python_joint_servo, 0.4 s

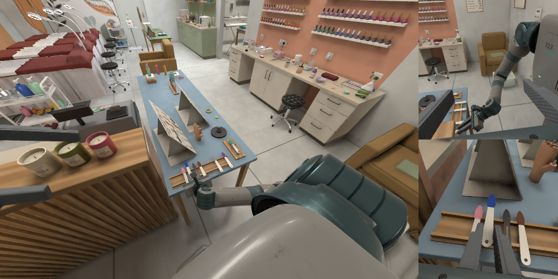R joints 4 33 -51 126 -27 -81 -109, 499 -209 69, 78 -16 -60, -20 -98 -1, 18. L joints 55 35 -18 125 -54 82 -15, 398 77 576, -31 -89 -35, -95 29 10, 128. Torso joints 854. Base. Camera 118 -49 780, 55 -42 -72, -60 -80 0
right.servo_j([0.061, 0.579, -0.897, 2.192, -0.464, -1.415, -1.903])
right.gripper.move(0.018)
left.servo_j([0.964, 0.608, -0.320, 2.177, -0.951, 1.438, -0.258])
left.gripper.move(0.128)
torso.move(0.854)
base.move(0.000, 0.000, 0.000)

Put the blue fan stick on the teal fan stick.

right.servo_j([-0.025, 0.863, -0.783, 2.220, -0.351, -1.225, -1.773])
right.gripper.move(0.012)
left.servo_j([0.965, 0.608, -0.320, 2.176, -0.951, 1.439, -0.258])
